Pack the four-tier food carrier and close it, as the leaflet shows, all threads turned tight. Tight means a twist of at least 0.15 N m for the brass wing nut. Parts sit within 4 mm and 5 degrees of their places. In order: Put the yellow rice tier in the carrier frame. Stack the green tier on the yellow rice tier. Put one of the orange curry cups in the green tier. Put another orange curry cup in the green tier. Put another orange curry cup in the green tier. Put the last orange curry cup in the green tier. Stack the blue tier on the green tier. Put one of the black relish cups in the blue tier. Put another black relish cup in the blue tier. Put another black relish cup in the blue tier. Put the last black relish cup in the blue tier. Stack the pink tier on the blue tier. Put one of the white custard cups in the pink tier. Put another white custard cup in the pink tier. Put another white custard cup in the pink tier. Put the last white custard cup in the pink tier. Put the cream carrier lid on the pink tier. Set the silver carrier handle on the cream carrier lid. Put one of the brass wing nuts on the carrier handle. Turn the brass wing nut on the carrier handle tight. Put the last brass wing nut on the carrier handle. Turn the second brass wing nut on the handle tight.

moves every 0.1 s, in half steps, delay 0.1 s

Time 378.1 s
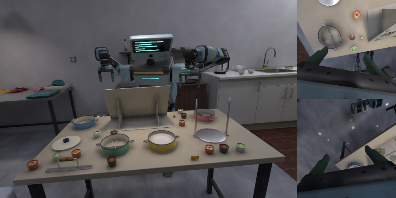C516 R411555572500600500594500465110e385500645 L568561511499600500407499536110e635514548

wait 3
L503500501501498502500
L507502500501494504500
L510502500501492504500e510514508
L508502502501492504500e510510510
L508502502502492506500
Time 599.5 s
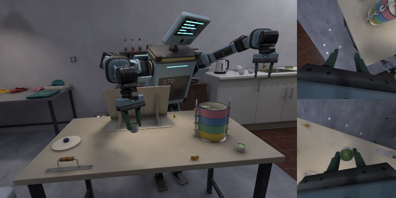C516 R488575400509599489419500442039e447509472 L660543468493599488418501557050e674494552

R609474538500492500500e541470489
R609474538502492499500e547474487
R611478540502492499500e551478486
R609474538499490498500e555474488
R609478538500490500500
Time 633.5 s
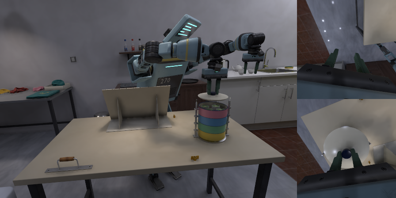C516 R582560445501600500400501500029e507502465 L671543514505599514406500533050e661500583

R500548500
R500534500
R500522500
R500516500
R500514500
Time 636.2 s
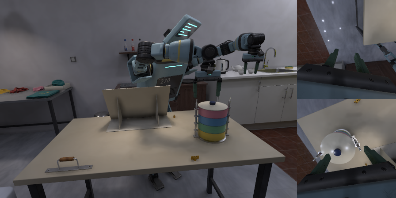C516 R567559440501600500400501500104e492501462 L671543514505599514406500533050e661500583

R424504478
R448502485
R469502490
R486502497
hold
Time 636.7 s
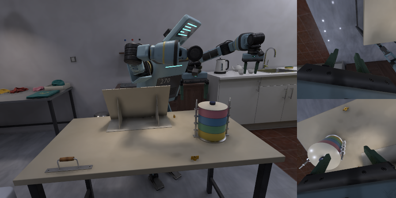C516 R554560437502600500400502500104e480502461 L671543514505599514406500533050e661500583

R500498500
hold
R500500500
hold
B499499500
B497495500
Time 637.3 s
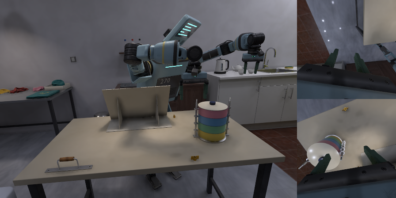C516 R554559437501600500400501500104e480502461 L671543514505599514406500533050e661500583

B494490500
B491485500
B488480500
B486475500
B484472500
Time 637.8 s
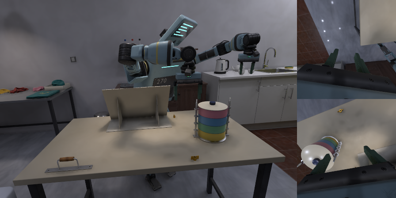C516 R544559436501600500400501500104e470502461 L660543514505599514406500533050e650500583

B482469500
B480467500
B479465500
B479465500
B479464500
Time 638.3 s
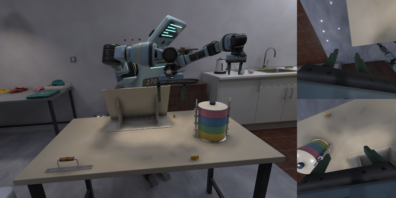C516 R522559435501600500400501500104e448502460 L638543513505599514406500533050e629500582

B480465500
B480466500
B481468500
B483471500
B485475500
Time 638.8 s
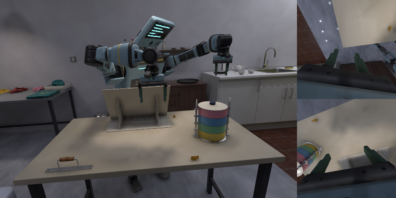C516 R500559434501600500400501500104e427502459 L617543512505599514406500533050e608500581

B487479500
B490483500
B493487500
B496493500
hold
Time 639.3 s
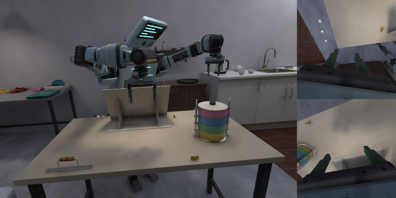C516 R490559433502600501400502500104e417502458 L607542511505599514406500533050e598500580

hold
hold
hold
hold
R485506493
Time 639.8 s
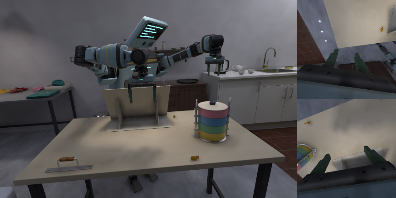C516 R491559434501600500400501500104e417502458 L608543511505599514406500533050e598500580

R473512485
R446524472
R423534459500498500500
R405542451
R399544446500498500500
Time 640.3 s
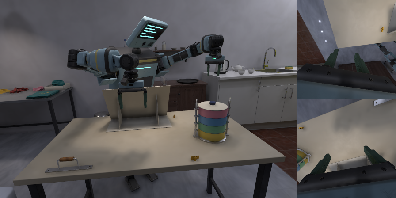C516 R474567425501600500400501499104e404507458 L608543511505599514406500533050e598500580

R396544445500498500500e435528508
R396544445500498500500e442522511
R397544447500496500500
R397544447
R396544445
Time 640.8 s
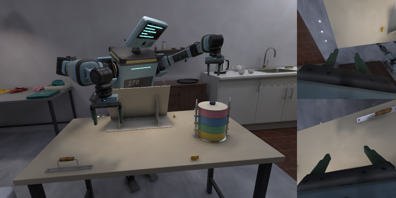C516 R446579409502600501400502496104e388515461 L608543511505599514406500533050e598500580

R398544444498498501500
R399544446
R400544448500498500500
R404540450500498500500
R415536455e505514497
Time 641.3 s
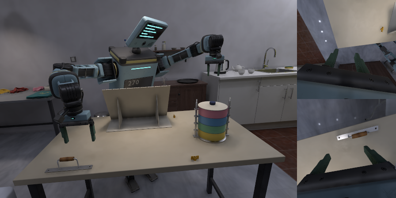C516 R418591394502600500400502494104e383523462 L608543511505599514406500533050e598500580

R438526467
R465516481498498501500
R484506491
R496500498500500500500
R500500500
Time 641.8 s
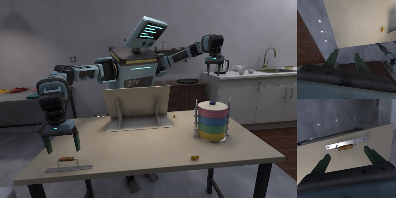C516 R408595389501600500400501494104e384524461 L608543511505599514406500533050e598500580

hold
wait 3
R502514499
R505530497
R505546497
R505556497
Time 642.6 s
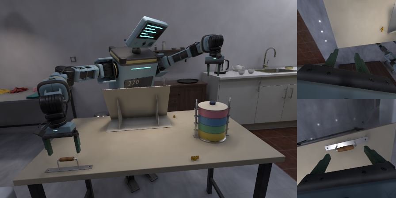C516 R409600389501600500400501494104e386527460 L608543511505599514406500533050e598500580

R502558499
R500550500
R500538500
R502524499
R500512500
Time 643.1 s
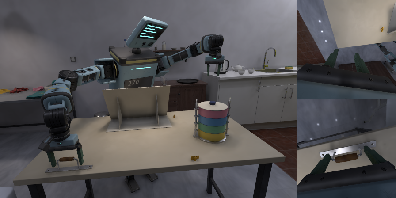C516 R409613389501600500400501494104e390533459 L608543511505599514406500533050e598500580

hold
R500500500
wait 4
R502498499
hold
hold
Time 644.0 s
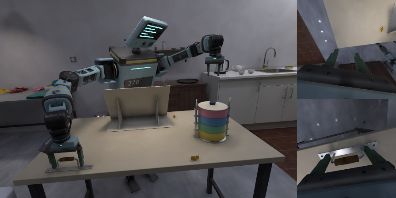C516 R410614389501600500400501494104e390533459 L608543511505599514406500533050e598500580

hold
R500502500500500500460
R500502500500500500460
R501500502500500500460
R500498500500500500460
R500498500500500500490
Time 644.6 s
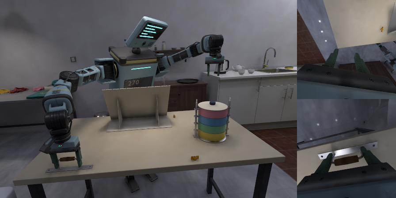C516 R410614389501600500400501494086e390533459 L608543511505599514406500533050e598500580

R500500500500500500490
R500500500500500500490
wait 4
R500484500
R500466500
R498438504
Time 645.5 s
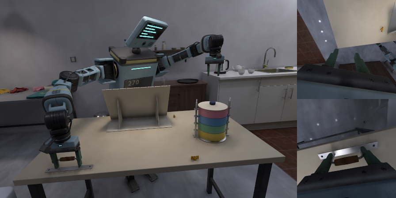C516 R410612389501600500400501494086e389532459 L608543511505599514406500533050e598500580

R493414507
R491394511
R488386514e468452517
R486382515e474452515
R486384515
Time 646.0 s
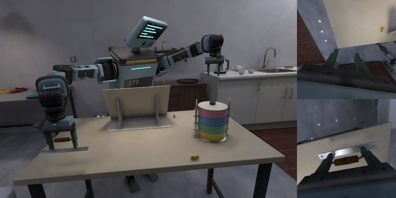C516 R407585391501600500400501494086e380519464 L608543511505599514406500533050e598500580

R487392516
R488406514
R491432508
R496458505
R498482501
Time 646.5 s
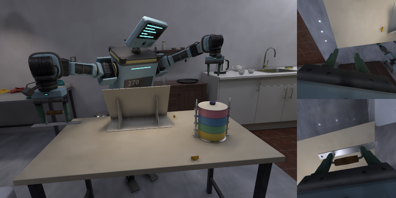C516 R404561394501600500400501494086e377513466 L608543511505599514406500533050e598500580

R500494500
hold
hold
R500492500 L500492500e503510501
R500474500e500496500 L500472500499500498500e507522495
R501452502497500499500e500490500 L499452503498500497500e504520492
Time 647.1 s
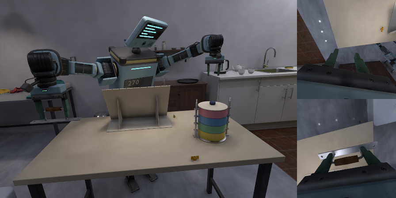C516 R404558394501600500400501493086e377513466 L607541511505599514406500533050e599503579

R501454502e500490500 L499452503e498516490
R499468503500500500500e506492498 L499468503500500500500e494506492
R500466500499500498500e508478502 L500464500e489478498
R500466500e511472505 L500466500e483468500
R498470501e517470503 L500472500e479466498
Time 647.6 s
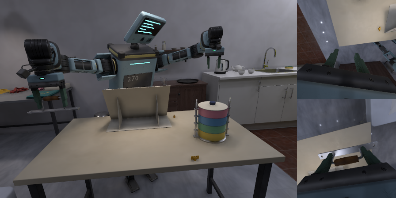C516 R404546395502600498400502493086e379508467 L607529512506599512406502533050e596500578

R502482499503500501500e525472505 L502484496e473466497
R502506499504500502500e526492499 L504510495504500502500e481488494
R502514499502500503500 L502518496
hold
R500492500
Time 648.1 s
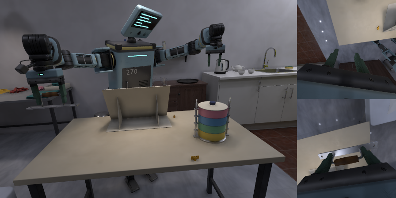C516 R404545394501600500400501493086e383505467 L608529511504599515406499533050e593497576

L499490503
B500501500
B502504504
B505510513
B507517523
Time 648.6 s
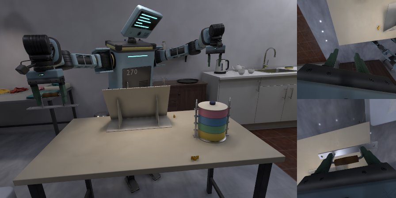C516 R406545394501600500400501493086e387505466 L609527512505599514405500532050e595496579

B510524530
R507494503 B512529536
B513531540
B513532542
B513532541
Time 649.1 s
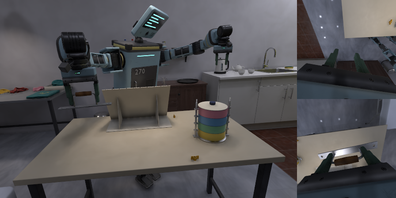C516 R448544392501600500402501480086e421505460 L633528536503599514402500520050e610496601

B512530537
B510525532
B508518524
B505511515
R493500497502500499500 B502505507
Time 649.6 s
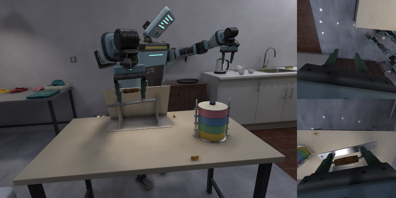C516 R486544395501600500405501468086e447505459 L653528560501599514400500508050e621496620

B504505508
B509510516
B515519528
B520526538
B524531544
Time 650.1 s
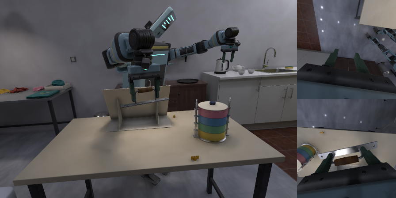C516 R506544395502600501408502461086e468505458 L661527572501599515400501501050e628496632

B525532546
B524531545
B521528542
B518523534
B513516524
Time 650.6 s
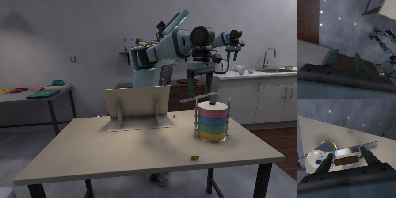C516 R560544406501600501416501446086e510505460 L683528605498599514401500484050e639496658

B506508512
hold
hold
R496500498
hold
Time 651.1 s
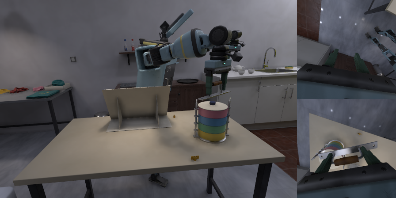C516 R569544408501600501417501444086e515505460 L686527612498599514402500481050e640496661

hold
hold
hold
hold
hold
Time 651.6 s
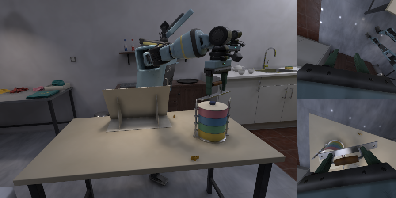C516 R570544408501600501417501444086e515505460 L686527612497599514402500481050e640496661

R501498502
R505498511500502500500
R507498524500506500500
R514496544500514500500
R521494566500524500500
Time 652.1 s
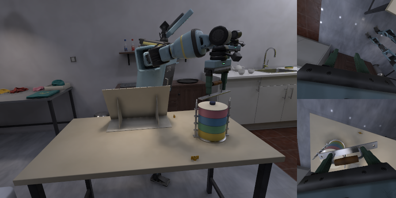C516 R571544412501600501415501447086e512506460 L686528612497599514402500481050e640496661

R531496586500532500500
R534502598500540500500
R535508603501544502500
R534516598501544502500
R527530581500536500500
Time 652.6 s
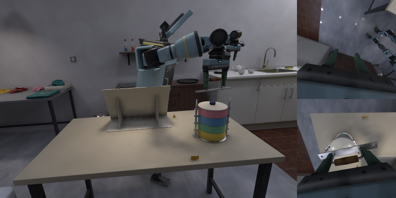C516 R579545437501600500402501479086e508508459 L686528612497599514402500481050e640496661

R521540561502526499500
R511538534502518499500
R506528513500510500500
R501514502
hold
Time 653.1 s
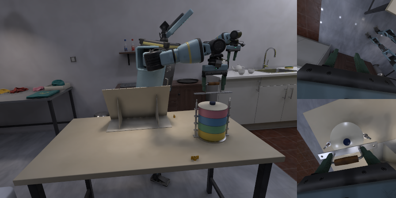C516 R583554448501600500400501498086e508511459 L686528612497599514402500481050e640496661

hold
hold
hold
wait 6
R498506490
R496514481
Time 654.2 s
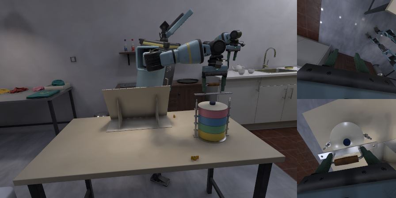C516 R583554447501600500400501498086e508512459 L686528612497599514402500481050e640496661

R496518481
R498514487
R498508494
hold
hold
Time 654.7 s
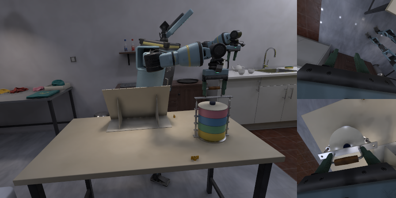C516 R582558444501600500400501498086e507513459 L686528612497599514402500481050e640496661

hold
R502500499
R502502499502500499500
R502504499
R500506500
R500510500
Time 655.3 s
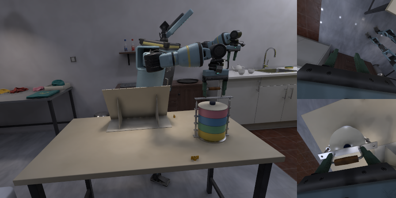C516 R583558444501600501400501498086e507513459 L686528612497599514402500481050e640496661

R500512500
R500510500
R500510500
R500510500e497496499
R500510500
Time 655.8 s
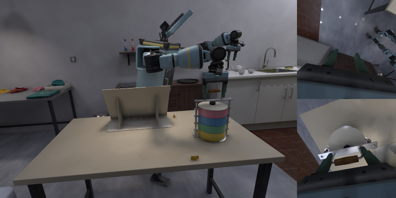C516 R583562444501600501400501498086e507513459 L686528612497599514402500481050e640496661

R500508500
hold
hold
R500500500500500500516
R500502500
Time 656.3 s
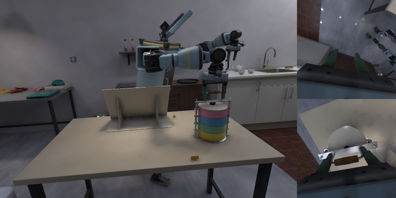C516 R583563444502600501400502498095e507513459 L686528612497599514402500481050e640496661

hold
hold
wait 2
R500486500
R500468500
R500442500
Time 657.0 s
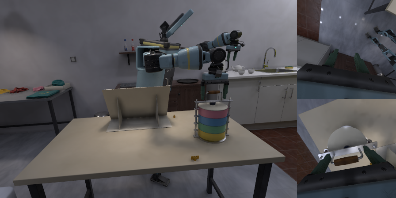C516 R583561444502600501400502498102e507513459 L686528612497599514402500481050e640496661

R500428500
R502438492500498500500
R501460477500492500500
R502488450499480503500
R498512423499468506500
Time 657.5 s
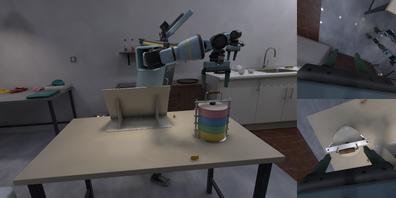C516 R583547441502600501400502493102e511509460 L686528612497599514402500481050e640496661

R487532407499456506500
R472546397497444507500
R458556400495436506500
R446562408495430506500
R434568419493428505500
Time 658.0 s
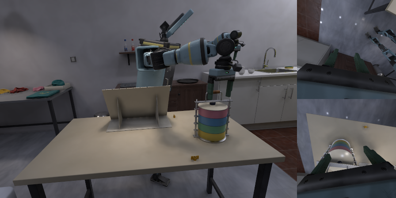C516 R576558415496600498416495446102e516511460 L686528612497599514402500481050e640496661

R428574428492428506500
R423580442491428504500
R425584455492428503500
R428590467491434501500
R438594477491440501500
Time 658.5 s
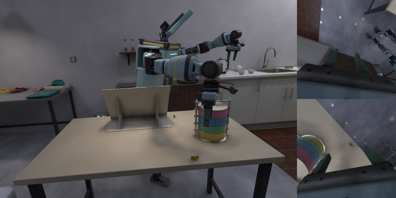C516 R556579398497599487468487406102e502519459 L686528612497599514402500481050e640496661

R455590488493450500500
R474580494494462499500
R486560497497476499500e497510502
R494538499498486501500
R500514500
